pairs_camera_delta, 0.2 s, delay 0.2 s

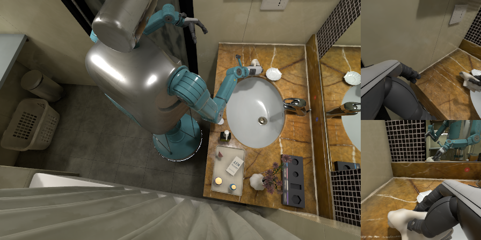R 468 -328 1145, 36 -39 85, 93 20 -31, 10, tips 17 29 125, 22 52 126, 5 56 124. L 117 -488 1069, 57 71 41, -56 70 -44, 96, tips 15 12 123, 21 -106 124, 4 -106 125. Base. Camera 1880, -13 -33 -93

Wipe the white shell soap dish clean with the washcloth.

R: position x=-54 y=-6 z=+40 rotation rx=-1.3 ry=-1.9 rz=-5.4 grip=-10 thumb thumb_x=+2 thumb_y=+39 thumb_z=-17 index index_x=-4 index_y=-27 index_z=-14 middle middle_x=-1 middle_y=-8 middle_z=-4 | L: position x=+0 y=+0 z=+0 thumb thumb_x=+0 thumb_y=+0 thumb_z=+0
